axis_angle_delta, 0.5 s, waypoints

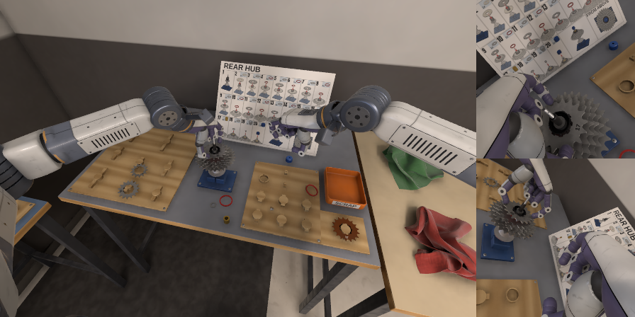R 590 -2 198, 11 18 -98, 48 85 21, 30, tips 16 16 107, 16 78 108, 6 43 74, -10 40 66, -22 39 60. L 589 201 140, -6 -21 -98, -98 22 1, 40, tips 15 -10 115, 15 -85 116, 6 -45 62, -10 -42 56, -22 -42 51. Base. Head 13 45. Camera 129 18 596, 68 16 -71, 23 -97 0

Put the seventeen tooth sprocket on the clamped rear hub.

right position: 0.0 0.1 0.0; rotation: -0.73 0.61 -0.31 0.3; gripper: 3.0; thumb: 0.0 0.0 0.0; index: 0.0 0.0 0.0; middle: 0.0 0.1 -0.1; ring: 0.0 0.0 0.0; little: 0.1 0.0 -0.1
left position: 0.2 0.0 -0.4; rotation: -0.55 0.66 0.50 0.1; gripper: 2.5; thumb: 0.1 -1.6 -0.3; index: 0.2 1.8 -0.4; middle: 0.0 0.0 0.0; ring: 0.0 0.0 0.0; little: 0.1 0.1 0.1
base: 0.0 0.0 0.0
